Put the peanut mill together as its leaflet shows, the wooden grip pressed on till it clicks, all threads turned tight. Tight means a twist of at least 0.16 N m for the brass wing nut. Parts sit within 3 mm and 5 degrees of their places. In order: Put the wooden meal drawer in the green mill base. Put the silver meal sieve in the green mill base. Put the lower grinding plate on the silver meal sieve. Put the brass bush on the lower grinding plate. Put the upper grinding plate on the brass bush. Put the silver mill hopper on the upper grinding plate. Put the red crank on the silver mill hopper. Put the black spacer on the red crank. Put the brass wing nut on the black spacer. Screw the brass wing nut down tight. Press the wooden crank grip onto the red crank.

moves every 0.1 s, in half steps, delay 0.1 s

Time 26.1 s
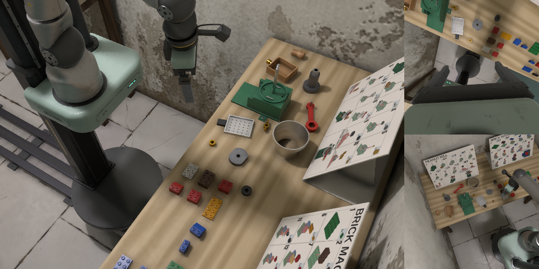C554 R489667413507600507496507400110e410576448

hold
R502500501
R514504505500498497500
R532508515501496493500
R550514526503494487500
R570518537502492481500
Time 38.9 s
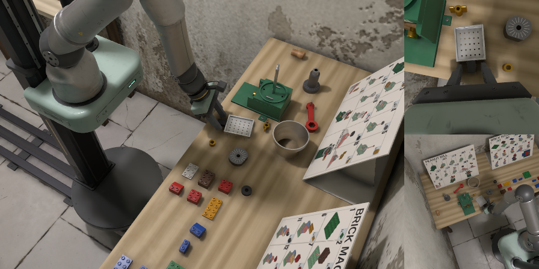C554 R509744440546588486472500404045e466605430

R500500500500500500460
R500500500500500500472
hold
R500496500
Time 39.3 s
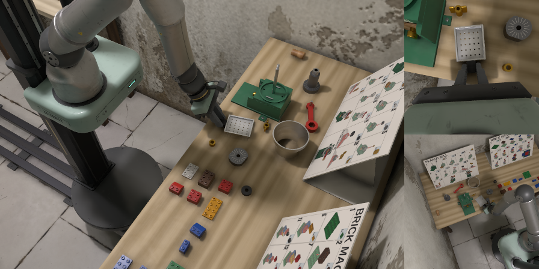C554 R509744440546588487472500404021e466605430

R499480502
R500460503
R509432512500504500500
R516414522500506500500
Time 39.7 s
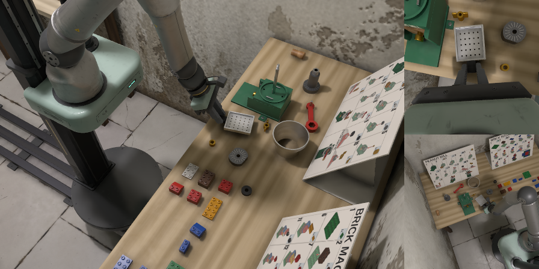C554 R509737440546588486472500404021e462601432

R516410535498508499500
R512418540498508499500
R508438562500510500500
R501462584500514500500
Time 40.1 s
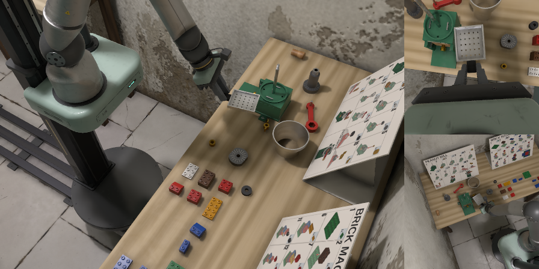C554 R512718449546587483466500406021e447588449

R494492596500516500500
R488522597500516500500e525516552
R490544588500516500500
R494556579500514500500
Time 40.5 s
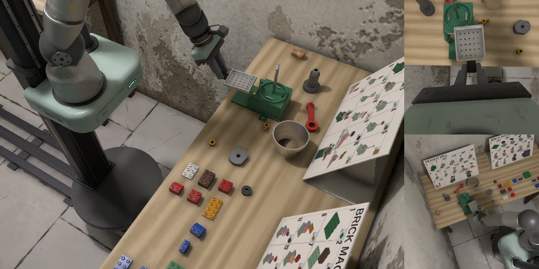C554 R511719470543587478455500410021e445587462

R497550556501510498500
R500538536501508498500
R498524519
R500512510
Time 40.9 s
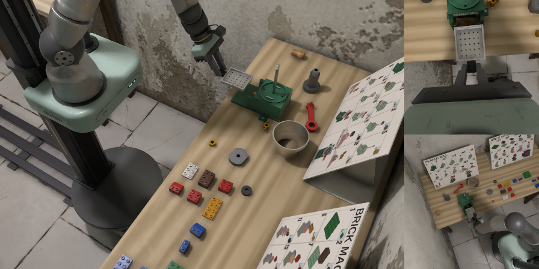C554 R510729481542587475448500414021e455595472

R500504503500500500500
R500502500
hold
R500500500
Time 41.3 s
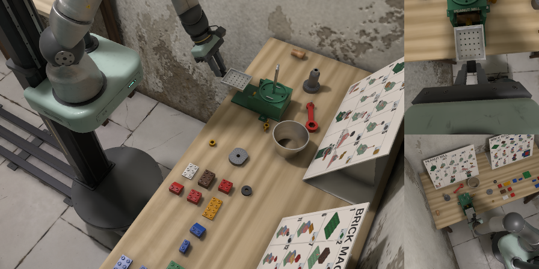C554 R510730482542587475448500414021e457596473

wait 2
R513500493
R525504484498502499500
R529508482
R528508484500500497500
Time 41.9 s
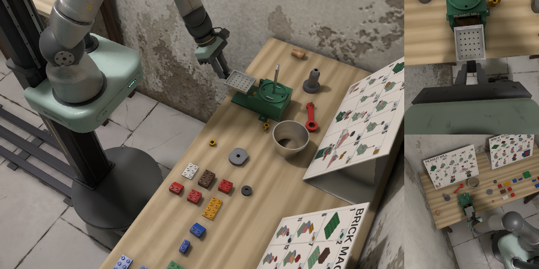C554 R514731480542587474448500415021e458597472

R524506486
R520504488
R525502484
R536502477
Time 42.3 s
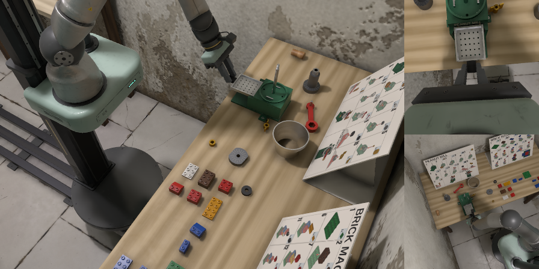C554 R519732477542587474448500415021e461599471

R553498468
R570496458
R573494455
R556502467
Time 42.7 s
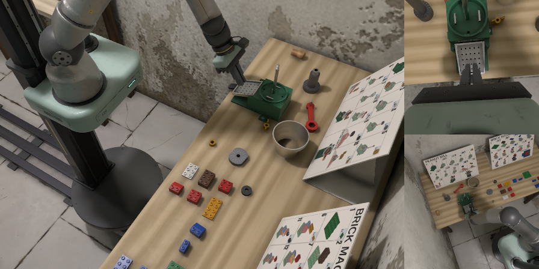C554 R529732470542587474448500415000e464601468

R533498480
R513500493
hold
hold
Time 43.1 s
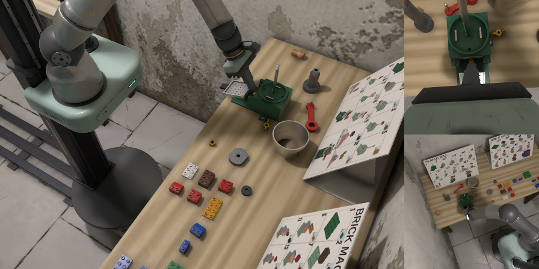C554 R535733467542587474448500415000e468604465

hold
R500500500
hold
hold
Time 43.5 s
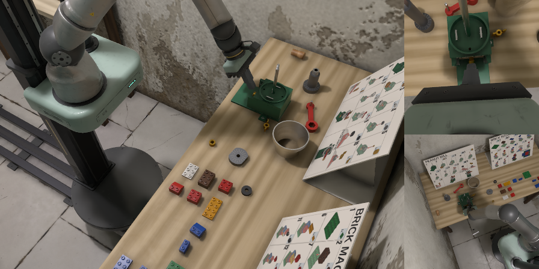C554 R535733467543587474448500415000e468604465

hold
hold
hold
hold
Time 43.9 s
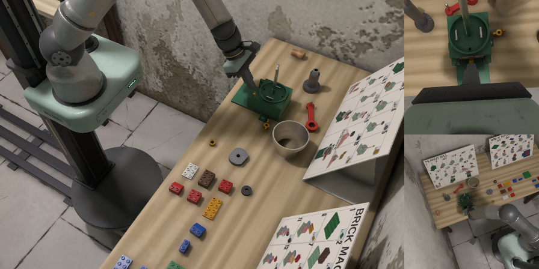C554 R535733467543587474448500415000e468604465

hold
hold
hold
hold
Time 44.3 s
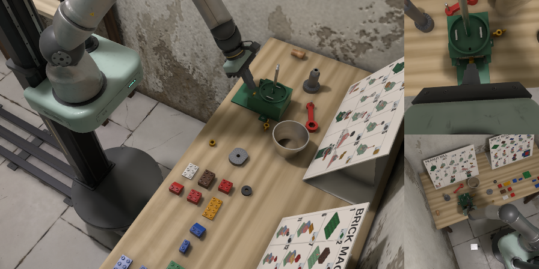C554 R535733467543587474448500415000e468604465

hold
hold
R488488509
R474476520500498500510
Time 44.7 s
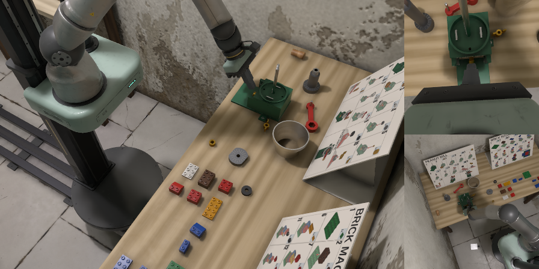C554 R535732467543587474448500415000e468604465

R458472538502486504507
R447476555504470508505
R440494570505450514500
R436514582505432519511
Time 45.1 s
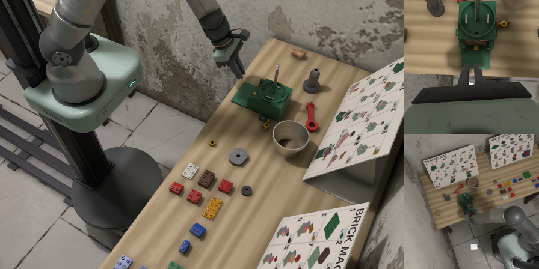C554 R525727477543589483463500407013e460598465

R437524585503422522500
R435528584500416523506
R437540578497414520500
R443548567497414518505
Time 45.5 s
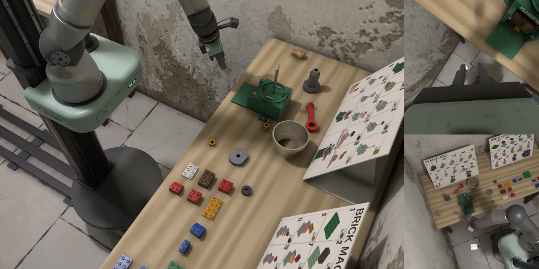C554 R510733495530595506523499403028e460597463

R449556559493414515500
R452562552493414512503
R456568547493414509500
R461572541492412507500
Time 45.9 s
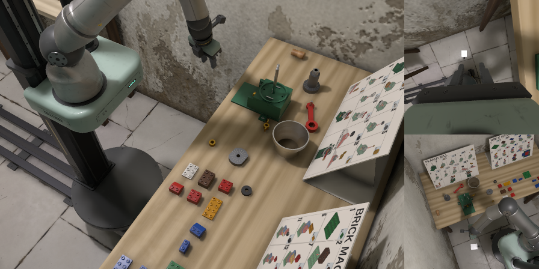C554 R499746508512598515578500437036e473609456

R463574537489412504500
R466576534490414503504
R465578529492412501500
R467578523493412499500
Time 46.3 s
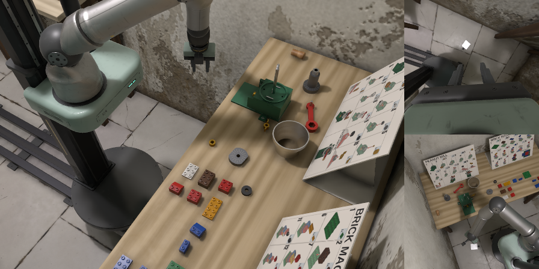C554 R491763516500599511600500500040e486628457

R470576520492412497500
R471576515494412495500
R470576510495414496500
R469576507497414498503
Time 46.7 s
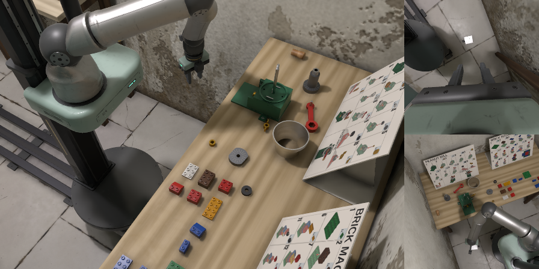C554 R484780520497600504577500563040e492645466

R470578500498412496500
R468578495498412496500
R469578491500414497500
R465582486501414496500
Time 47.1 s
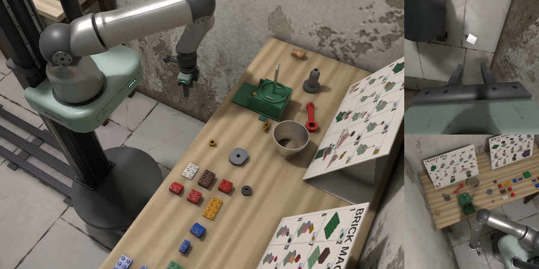C554 R477798520498600500520500598043e493658477

R462584481501414496500
R459584478500418497500
R460574477500430500500e491566521
R466560476500446500500e494558508
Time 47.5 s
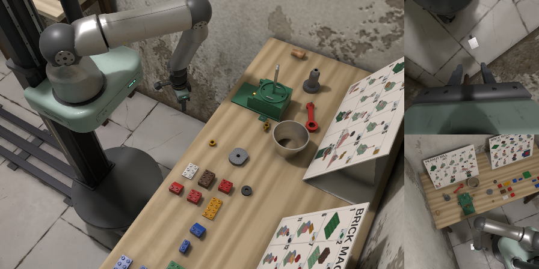C554 R468816516500600500457500590043e490672487

R475542480501464498500e494538508
R483526489501478498500e495524506
R491514493500488500500e498516499
R495508496500494500500e500510497
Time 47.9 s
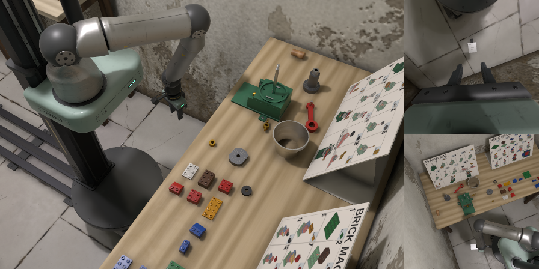C554 R463825512500600500435500576043e489682489

R498504499500498500500
hold
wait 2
R500502500
R500508500e500508500
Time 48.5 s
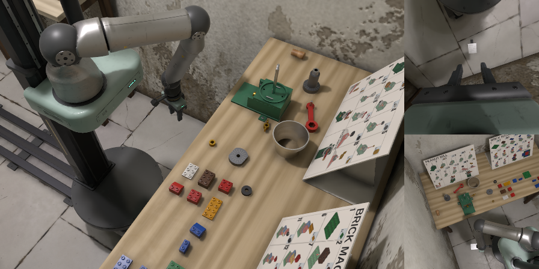C554 R463826511500600500434500575043e489683489

R500516500e500516500
R500524500e500522500
R500528500e500528500
R500534500e500534500
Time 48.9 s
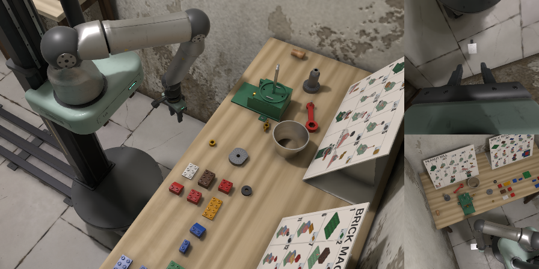C554 R463829511500600500434500575043e489687489

R500540500e500540500
R500546500e499546502
R500546500e499546502
R500542500e500542500
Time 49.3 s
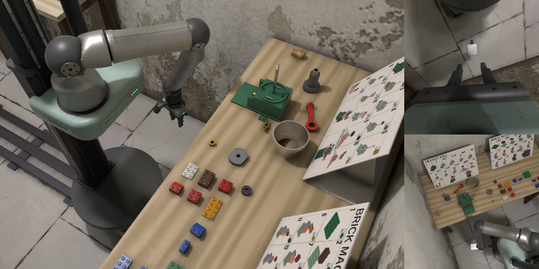C554 R463838511500600500434500575043e489696489

R500542500e500542500
R500544500e500542500
R500542500e500542500
R500540500e501540498
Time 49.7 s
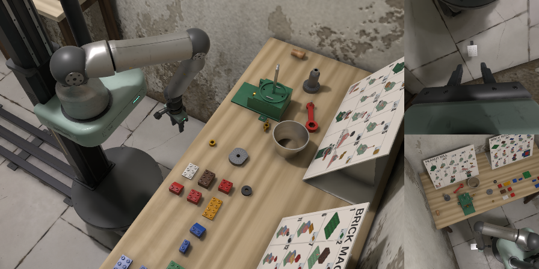C554 R463848511500600500434500575043e489706489

R500540500e501540498
R500542500e500542500
R500542500e500542500
R500544500e500544500
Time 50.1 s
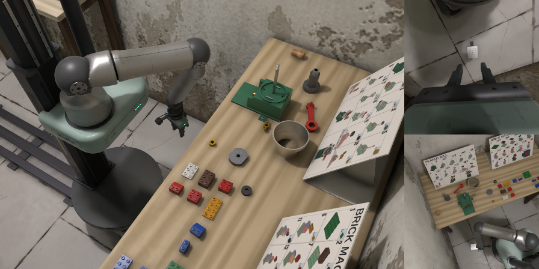C554 R463858512500600500434500575043e489715489

R500544500e500544500
R500542500e500542500
R500538500e500538500
R500536500e500536500
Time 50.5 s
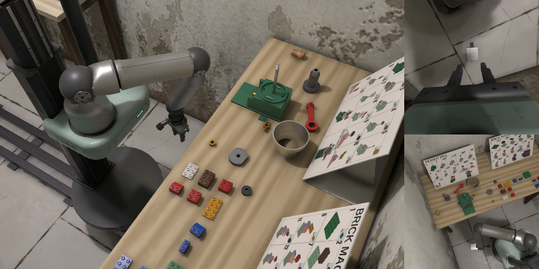C554 R463867511500600500434500575043e489725489

R500538500e500538500
R500538500e500538500
R500538500e500538500
R500538500e500538500
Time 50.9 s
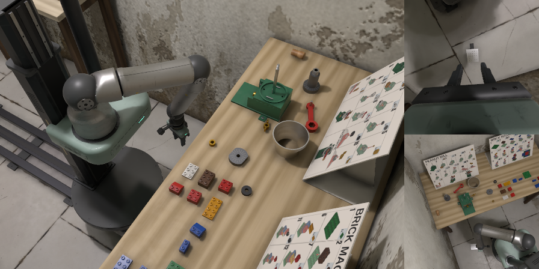C554 R463876511500600500434500575043e489733489

R500538500e500538500
R500536500e500536500
R500536500e500536500
R500538500e500538500
